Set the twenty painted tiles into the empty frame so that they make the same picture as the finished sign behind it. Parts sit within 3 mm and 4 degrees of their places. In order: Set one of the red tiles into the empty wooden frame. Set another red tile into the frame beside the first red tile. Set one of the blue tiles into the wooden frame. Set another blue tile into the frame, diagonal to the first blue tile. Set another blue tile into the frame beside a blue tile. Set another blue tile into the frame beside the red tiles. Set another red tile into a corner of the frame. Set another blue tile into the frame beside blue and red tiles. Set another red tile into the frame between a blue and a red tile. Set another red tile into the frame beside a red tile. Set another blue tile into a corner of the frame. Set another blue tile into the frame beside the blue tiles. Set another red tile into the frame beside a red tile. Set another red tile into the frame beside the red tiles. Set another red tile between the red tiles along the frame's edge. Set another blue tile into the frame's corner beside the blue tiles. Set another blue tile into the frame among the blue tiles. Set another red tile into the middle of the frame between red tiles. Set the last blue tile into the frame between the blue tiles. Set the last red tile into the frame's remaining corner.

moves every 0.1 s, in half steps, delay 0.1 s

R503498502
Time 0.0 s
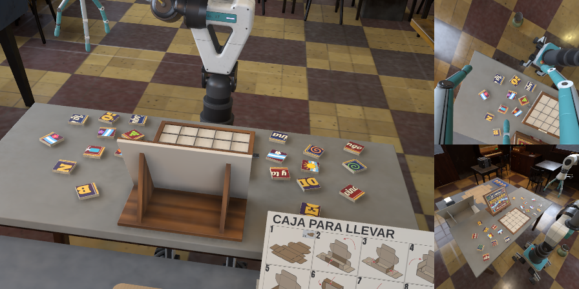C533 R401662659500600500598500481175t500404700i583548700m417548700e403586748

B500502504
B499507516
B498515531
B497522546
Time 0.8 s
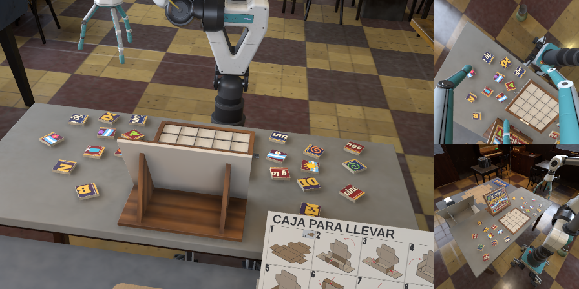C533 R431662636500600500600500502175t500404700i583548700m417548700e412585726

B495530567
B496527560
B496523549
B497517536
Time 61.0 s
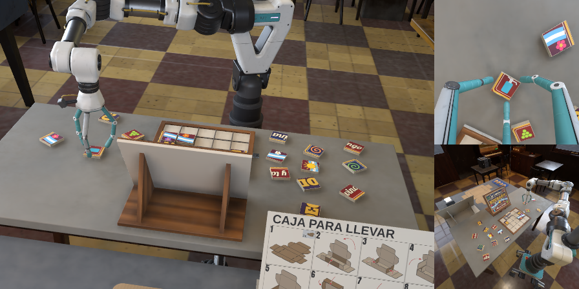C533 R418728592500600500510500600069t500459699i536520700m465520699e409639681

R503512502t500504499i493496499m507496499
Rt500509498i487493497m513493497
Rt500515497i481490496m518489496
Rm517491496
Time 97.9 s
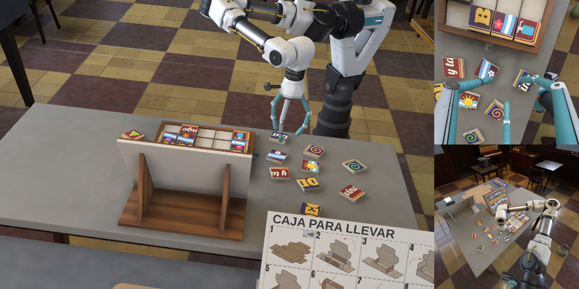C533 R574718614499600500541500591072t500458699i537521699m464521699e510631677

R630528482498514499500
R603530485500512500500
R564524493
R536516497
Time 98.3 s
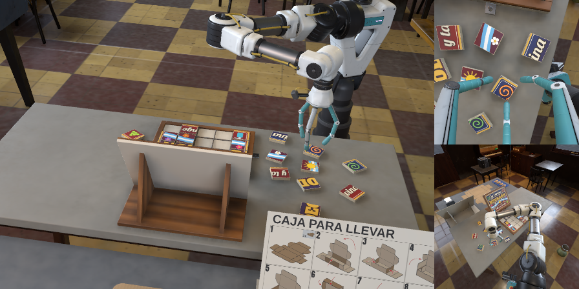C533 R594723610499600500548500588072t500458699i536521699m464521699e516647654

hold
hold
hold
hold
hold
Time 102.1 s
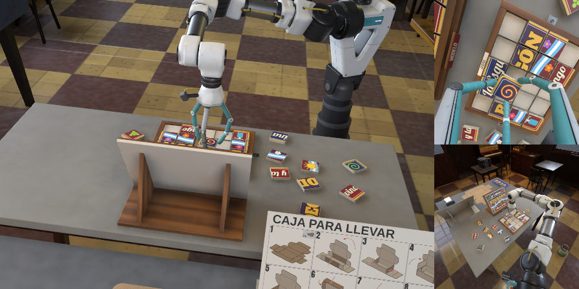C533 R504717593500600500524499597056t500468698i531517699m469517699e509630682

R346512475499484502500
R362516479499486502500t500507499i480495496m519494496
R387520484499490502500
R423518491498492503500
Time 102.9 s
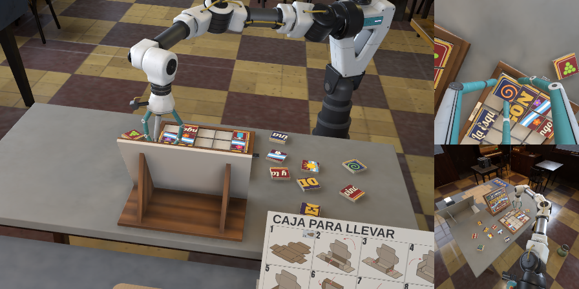C533 R471722587500600500513500599056t500469698i531518699m469517699e511638669

Rt500506499m520495496
hold
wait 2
R502510501
R502522501500498500500t500504499i485496497m515496497
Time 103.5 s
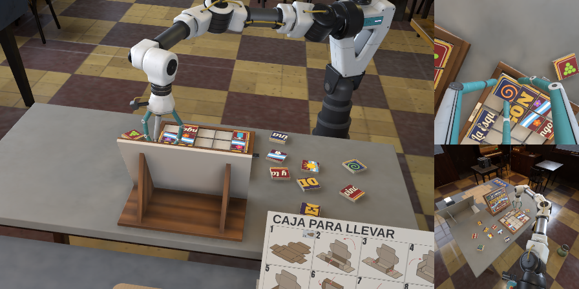C533 R471722587499600500513500599056t500469698i531518699m469518699e511638669

R502524501t500501500i495499499m505499499
R503516502t500499500i501500500m499500500
R502506504t500499500i501501500m499501500
Rt500498500i501501500m499501500
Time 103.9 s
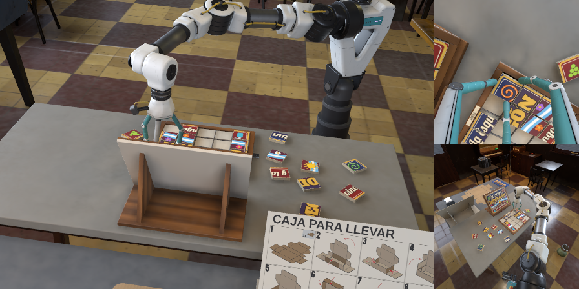C533 R471726586500600500512500599059t500468699i532519699m467518699e511639668

Rt500497500i501501500m499501500
Rt500493500i504503500m496503500
Rt500493500i505503500
Rt500494501m498501500
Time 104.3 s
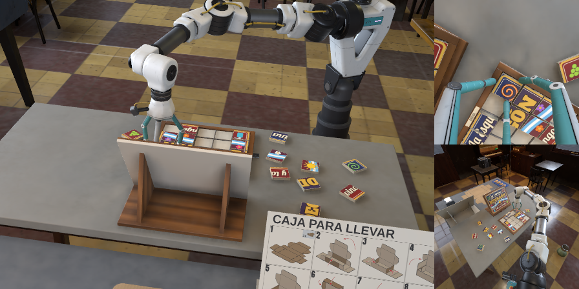C533 R471727587499600500512500599064t500464698i534520699m465520699e511639668

Ri501500500
hold
R503490502
R506480501
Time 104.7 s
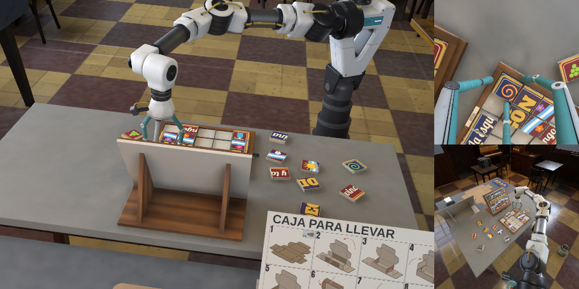C533 R471727587499600500512500599073t500458699i537522699m463521699e511640668

R520468497
R543460490500502500500e501504494
R575456481e500504496
R610458468500502500500
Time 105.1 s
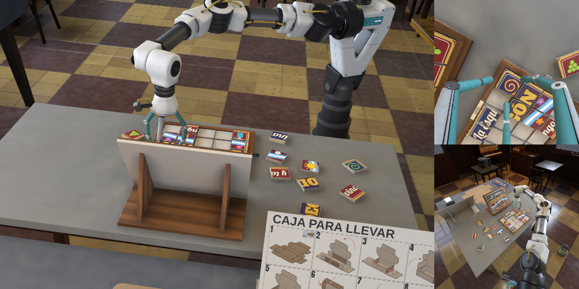C533 R475722585499600500512500599072t500458699i537521699m463521699e511638669

R638466459500504500500
R653478453
R661488451501504498500
R662494449499504497500
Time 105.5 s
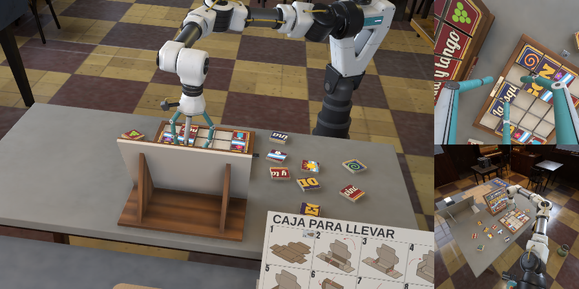C533 R497717578499600500514500599072t500458699i537521699m463521699e511638668

R661496447
R661498444498504499500
R660498441
R657498438500504500500
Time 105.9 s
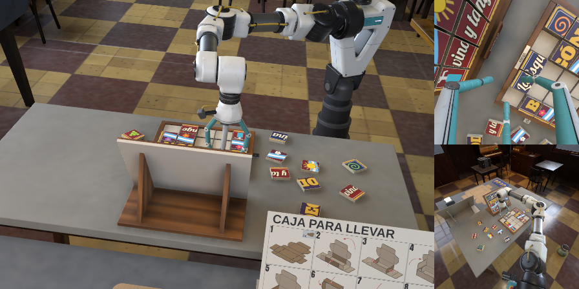C533 R523717569500600500516500599072t500458699i537521699m463521699e513642660

R655496434500504500500
R652496427500504500500
R651498420500504500500e581556385
R646500413500504500500e595552386
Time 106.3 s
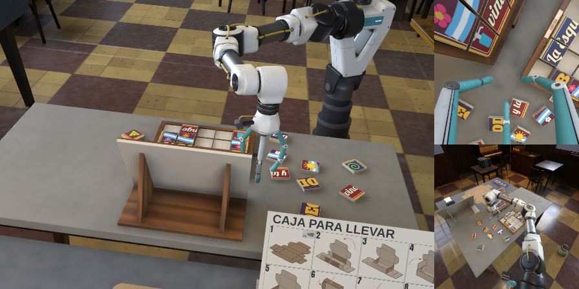C533 R549717557500600500518500598072t500458699i537521699m463521699e521653645

R640506407e605538387
R632516405498504499500e614534392
R615524411
R590530422
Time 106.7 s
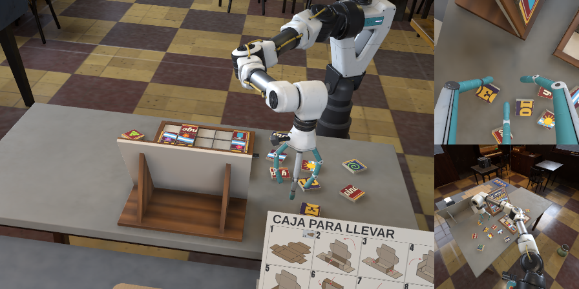C533 R572719541500600501521499598072t500458699i537521699m463521699e538660626

R562528443497502501500
R534520469
R517508487
hold
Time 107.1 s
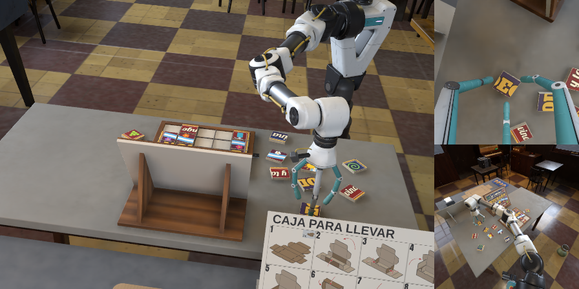C533 R582724532500600500522500598072t500458699i537521699m463521699e551663616

hold
hold
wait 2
R498500508500504500500
R496506511500508500500
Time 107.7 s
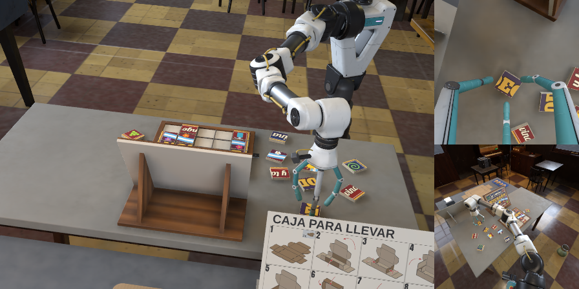C533 R582724531500600500522500598072t500458699i537521699m463521699e552663615

R496518511500508500500
R498528508t500503500i498499500m502499500
R499528506t500508500i493496500m507496500
R500522504t500511500i490494500m510494500
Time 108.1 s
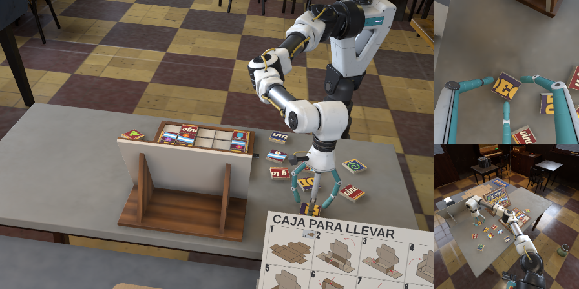C533 R581728532500600500525500597070t500460699i536521699m464520699e550664616

R501510503t500502500i497499500m503499500
Rt500504499i493497499m507497499
Rt500509498i486493497m514493497
Rt500512497i483491496m517491496
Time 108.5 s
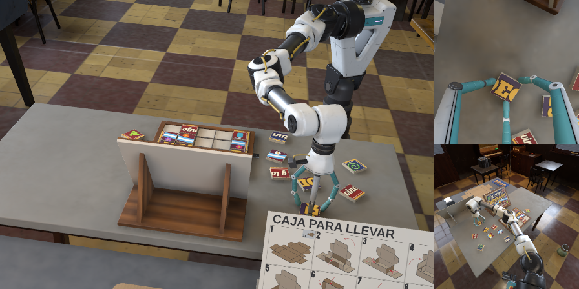C533 R581730532500600500525500597059t500466699i533518699m468518699e550665617

Rm517491496
Rt500509498i483492497
R501494503m517492496
R501478503
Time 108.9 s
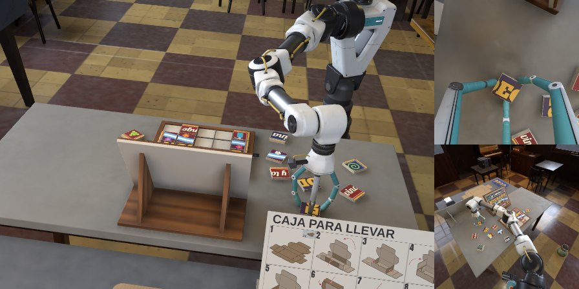C533 R581730532500600500525500597056t500469698i532517699m469517699e550665617

R496460507500498500500m518492496
R489442515500492500500
R469438531500480500500
R443442552500464500500i482493496m518493496
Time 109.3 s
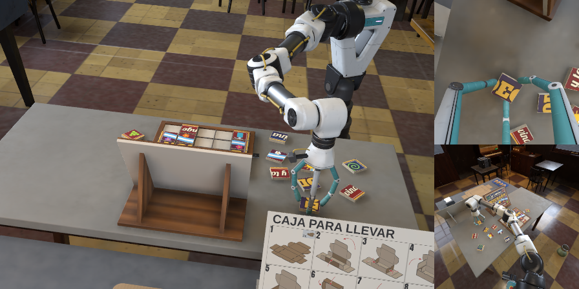C533 R580724533500600500523500597056t500469698i532517699m469516699e550663617

R416454574500448500500
R394470594500434500500
R382484603500426500500
R376492609500422500500
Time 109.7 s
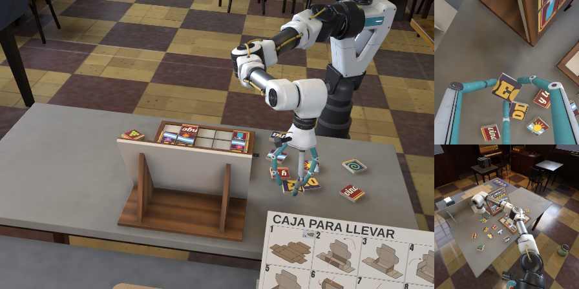C533 R566718545500600500493500600056t500469698i532517699m469517699e537660626

R375494611500422500500
R375494611502420501500
R375494611502420501500t500507499i481494496m519494496
R374494608503420499500
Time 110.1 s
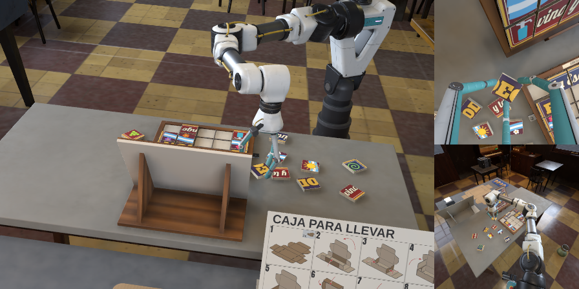C533 R545717563499600499450500587056t500469698i532517699m469517699e520651646

R373496610503420499500e454426621
R373496610501420498500e465434614
R376504609500420500500e474444611
R377510607500422500500e481454602
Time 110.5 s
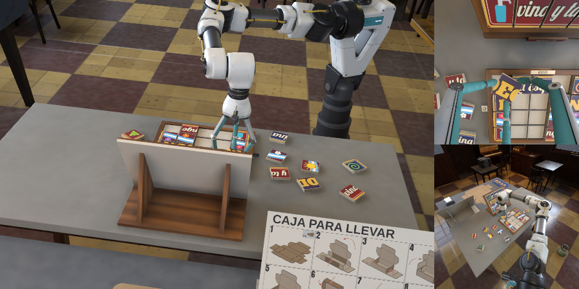C533 R524717580500600500417500555056t500469698i532517699m469517699e511638667

R390518596500430500500e488466585
R409520579502442501500e492482562
R438520557502460501500
R465512533502476501500t500506499i480495496m520495496
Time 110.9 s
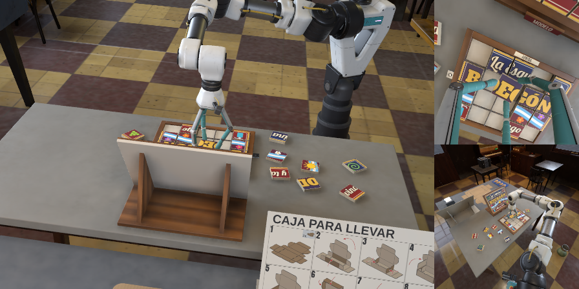C533 R506721595500600500402500520056t500469698i532517699m469517699e509631683

R484506516500488500500
hold
R500498504i481494496m519495496
hold
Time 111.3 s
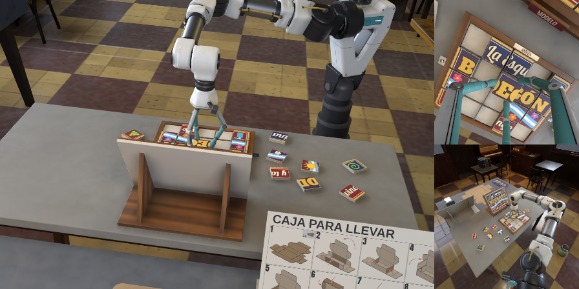C533 R502722598500600500401500513056t500469698i531518699m469518699e508631687

Rm520495496
Ri480494496
R501498503i480495496
R503506502t500505499
R503514502t500504499i485496497m515496497
R504516500t500501500i495498499m505499499
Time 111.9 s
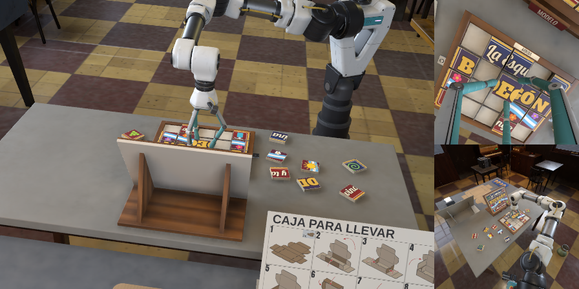C533 R503723598500600500401500513056t500469698i531518699m469518699e508631687

R503512502t500499500i501500500m499500500
Rt500499500m499501500
Rt500498500i501501500m499501500
Rt500497500i502501500m499501500
